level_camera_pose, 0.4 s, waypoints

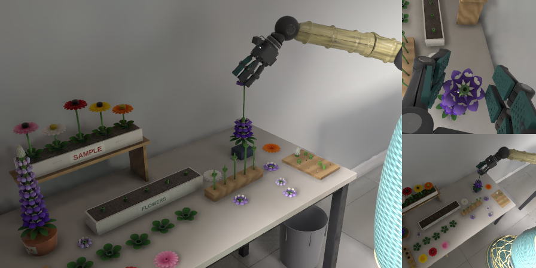R 143 534 1526, -68 71 -19, -27 0 96, 59. Camera 863, -1 45 89, 100 2 0
R536633632432571481473500596059

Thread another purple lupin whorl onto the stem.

R535640631432571481473500596059
